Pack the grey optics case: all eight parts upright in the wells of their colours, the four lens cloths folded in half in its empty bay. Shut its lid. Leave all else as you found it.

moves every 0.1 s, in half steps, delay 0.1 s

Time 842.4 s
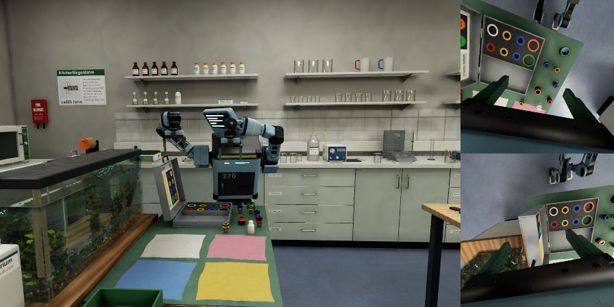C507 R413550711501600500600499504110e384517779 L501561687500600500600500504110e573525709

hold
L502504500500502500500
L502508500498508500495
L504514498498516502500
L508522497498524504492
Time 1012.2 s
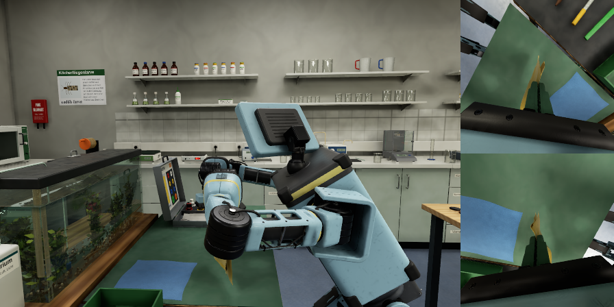C507 R477603527499600501590500544002e501561600 L495603489501600500410500457002e497562413

R442492507502468502500e497490486 L488490529502468502500
R442490507502466502500 L488492527500468500500
R446490507502466502500 L488492529500468500500
R448492504500466502500 L487492531500468500500
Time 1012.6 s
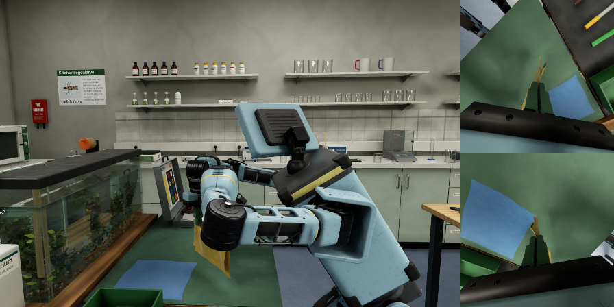C507 R465601529499600502576500565002e500560596 L492601495500600500423500436002e495559419

R452494498500468504500 L487494531500468500500
R455496496500468504500 L487496531502468500500e494484527
R457498494500468502500 L487498533502468500500
R461498491500468502500 L487498533500468500500
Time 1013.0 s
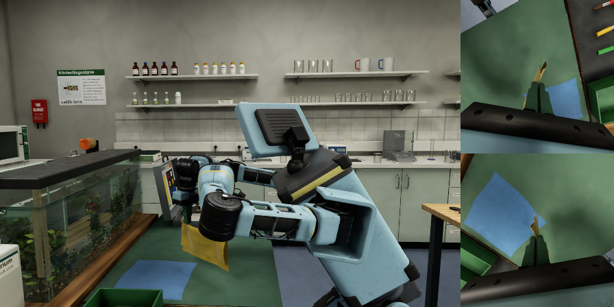C507 R455600528497600501558501582002e499560591 L489600502500600501441501419002e493557426

R463500489502466504500 L485498535500468500500
R463500489502466504500 L483498536500466500500
R465500489500468502500 L485498533500466500500
R465498489500468502500 L485500533502468500500
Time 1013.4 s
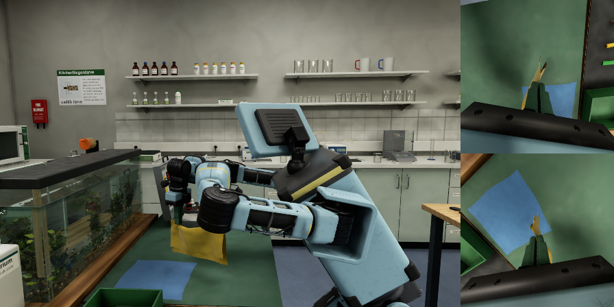C507 R447600525495600501536500593002e498560584 L486599510500600500464500407002e491555434

R463498489500468504500 L485500535502468500500
R465500489500468504500 L487500533500470500500
R471500490500474502500 L488498527500474500500
R477500492500480502500 L490498523500480500500
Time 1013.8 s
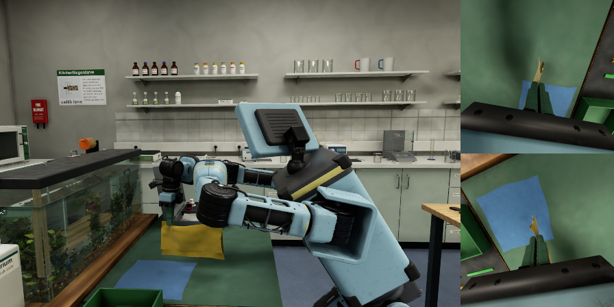C507 R440600523494600500513500599002e497560576 L483599517500600500486500401002e490554441

R486498495500486502500 L493500515500486500500
R492498497500492502500 L497500508500492502500
R494500499500496502500 L498500504500496502500
hold
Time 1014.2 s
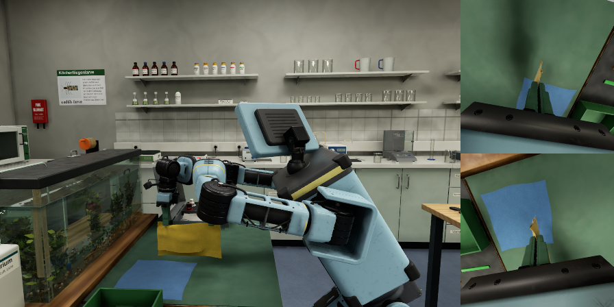C507 R437599522493600500506500600002e497559574 L482599519499600500493500400002e490554443

hold
hold
hold
B500499500
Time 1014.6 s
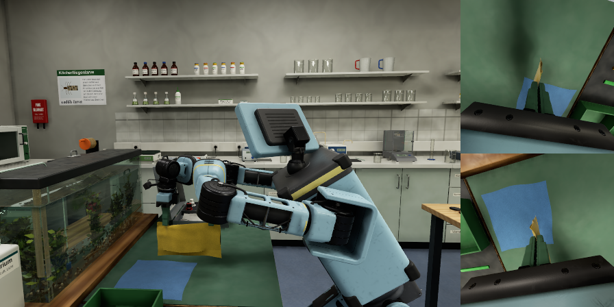C507 R437600522493600500506500600002e497560574 L482599519499600500493500400002e490554443

B500497500
B500494500
B500490500
B501487500
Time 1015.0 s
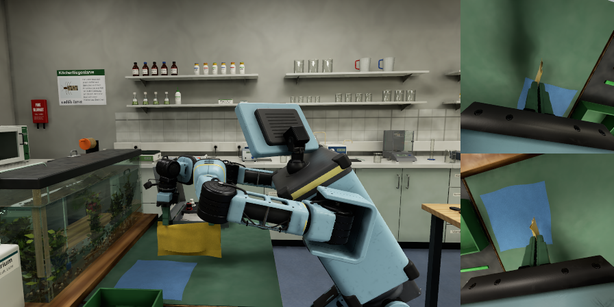C507 R437600525493600500506500600002e497560577 L482599522499600500493500400002e490554446

B501485500
B500482500
B500479501
R502498502 B501477501
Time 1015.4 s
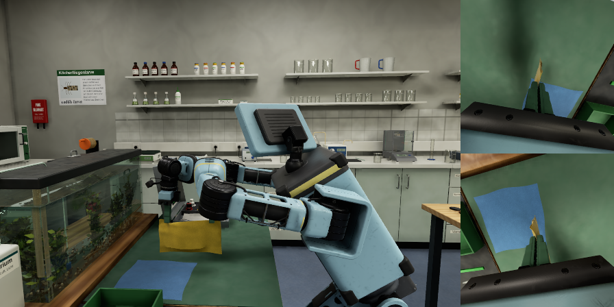C507 R438600532493600500506500600002e498560584 L482599529499600500493500400002e491554453

B501475500
B501473500
B501471500
B501469500
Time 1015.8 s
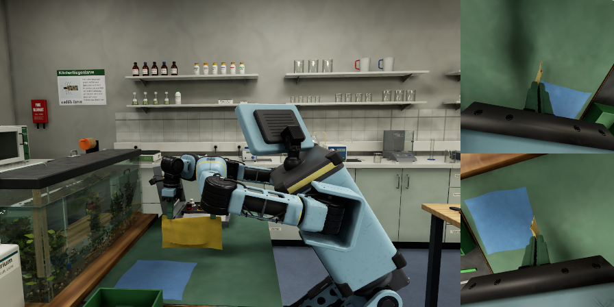C507 R438599544493600500506500600002e498559596 L482599541499600500493500400002e491554465

B501467501
B501465501
B501464500
B501463500
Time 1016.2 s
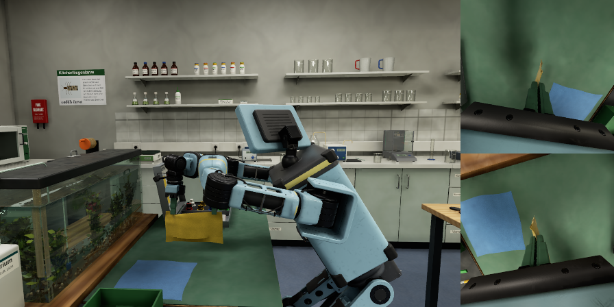C507 R439599559493600500505500600002e498559611 L483599556499600500494500400002e492554480

B501462501
B501462501
B501461500
B501461500
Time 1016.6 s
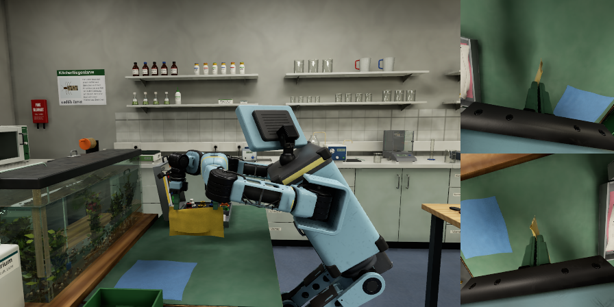C507 R439599576493600500505500600002e499559628 L483599573499600500494500400002e492554497

B501461501
B501461501
B501461500
B501462500
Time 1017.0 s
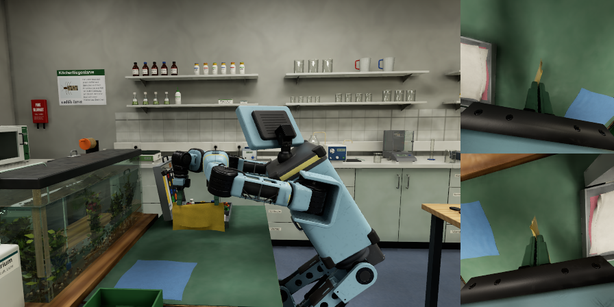C507 R440599593493600500505500600002e499559645 L484599590499600500494500400002e493554514

B501463501
B501465501
B501466500
B501467500
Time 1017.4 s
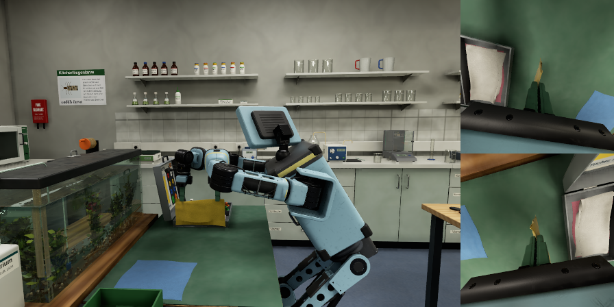C507 R440599608493600500505500600002e500559661 L484599606499600500494500400002e494554530

B501468500
B501471500
B501473501
B500475501
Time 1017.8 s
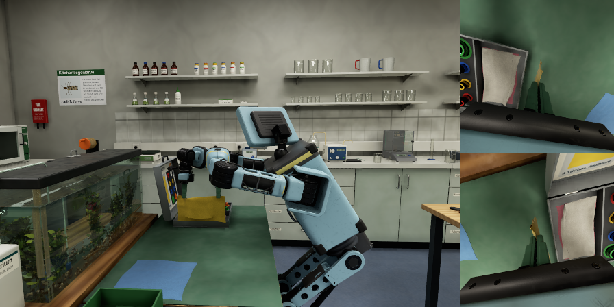C507 R441599622493600500505500600002e500560674 L485599619499600500494500400002e494554543

B500477500
B501479500
B501482500
B500485500
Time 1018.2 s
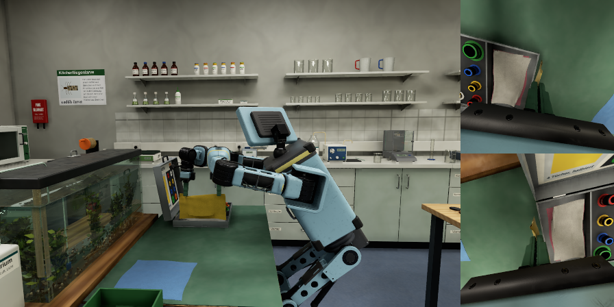C507 R441599631493600500505501600002e500559683 L485599628499600500494500400002e494554552

B500488500
B500491500
B500494500
B500497500
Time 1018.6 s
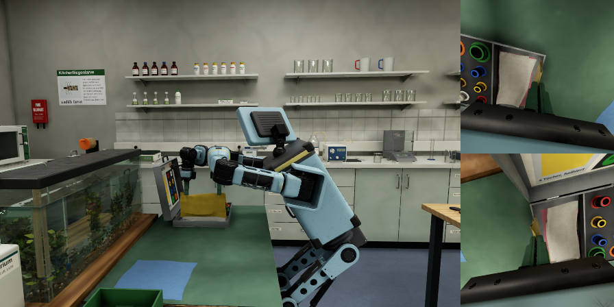C507 R441599635493600500505501600002e500560687 L485599632499600500494500400002e495554556

hold
hold
hold
hold
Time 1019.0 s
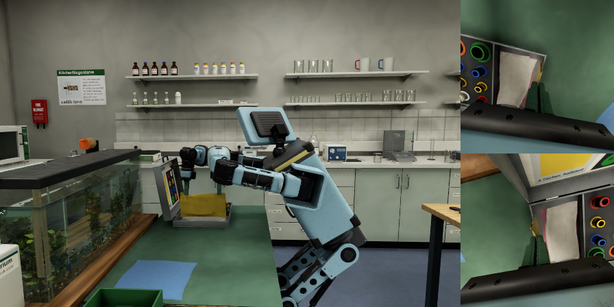C507 R441599635493600500505500600002e500559687 L485599632499600500494500400002e495554556

hold
hold
hold
hold
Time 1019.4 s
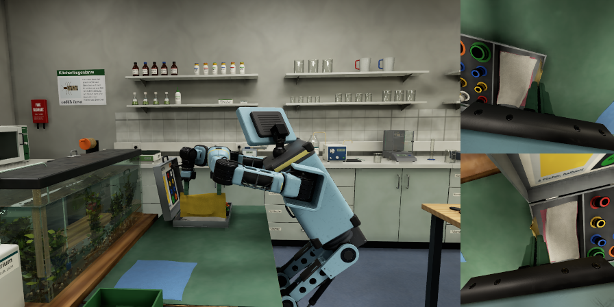C507 R441599635493600500505500600002e500559687 L485599632499600500494500400002e495554556

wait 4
R498504500 L498504500
R494510501 L494510501
R488518503 L488520501
R486526503 L484526501
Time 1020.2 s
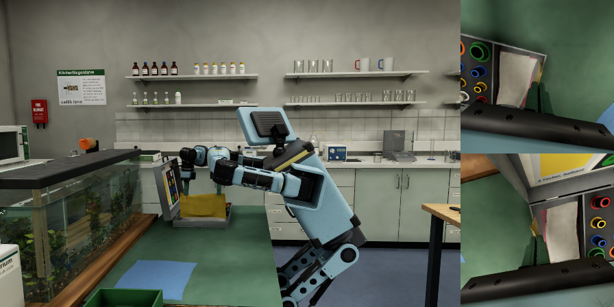C507 R440601635493600500505500600002e500561687 L484601632499600500494500400002e494555556

R488532503 L488532503
R493534507 L495534506
R499532512498502500500 L497532510
R501532516 L499532516498500500500
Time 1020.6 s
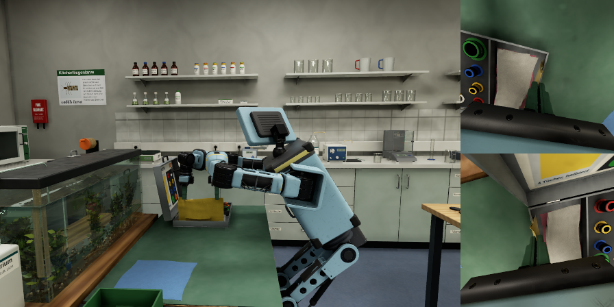C507 R438608636493600500505500600002e500565688 L482608633500600500494500400002e494559558

R500528522496500500500 L502528522
R502526526494500501500 L502526526498500500500
R500522526494500501500 L502524526496500500500
R502524526496500500500 L502524526
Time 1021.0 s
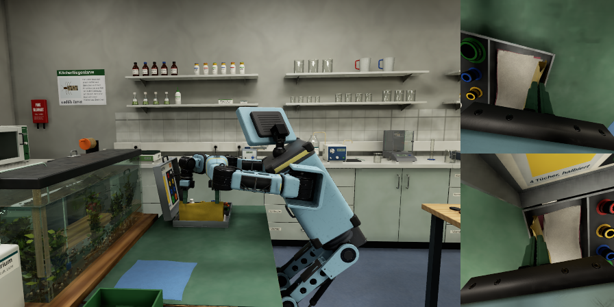C507 R438614641492600496506504600002e500569696 L482614638500600498494498400002e493562564

R502524526496500500500 L500524526498500500500
R500524526494500501500 L502524526498500500500
R500524526494500501500 L502524526496500500500
R502524526494500501500e505510532 L502524526e501504530
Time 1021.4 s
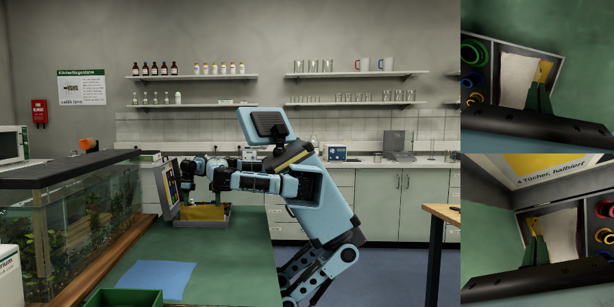C507 R439619647492599493506508600002e501573703 L483619644499600496494496400002e493565571

R502524526494500501500 L502524526498500502500
R502524526496500500500 L500524526498500502500
R502524526494500501500 L502524526496500500500
R500524526494500501500 L502524526
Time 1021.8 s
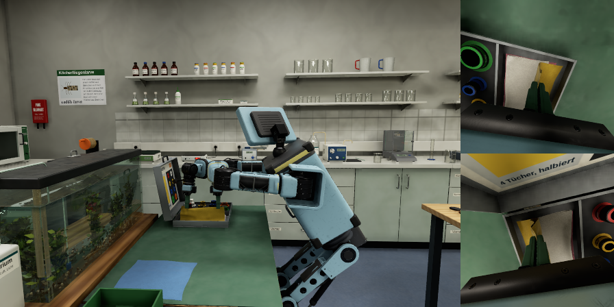C507 R439625653492599489505512599002e502576710 L483625650499600494494494400002e494567578

R500524528494500501500 L502524528496500500500
R500522526494500501500 L502522526
R502522526494500501500 L502522526496500500500
R502524526494500501500 L502524526
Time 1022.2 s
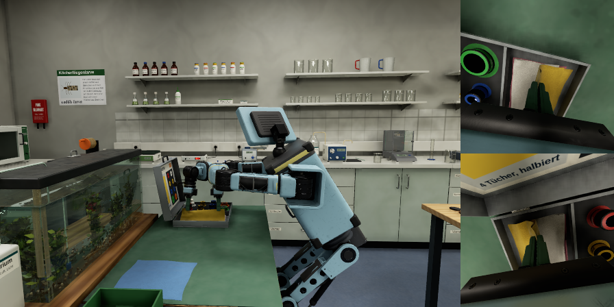C507 R439630659492598484505516599002e505580717 L483630655499600491494491401002e495570585

R500524528494500501500 L502524528498500500500
R500524526494500501500 L502522526498500500500
R502518524 L502518524498500500500
R502514522498500500500 L502514522498500500500
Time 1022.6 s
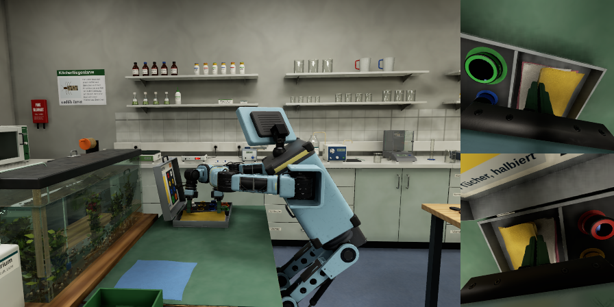C507 R440635664491598480505521598002e507584722 L484635661499599489494489401002e498573593

R499508516 L502508518
R499504512 L501504512
hold
hold
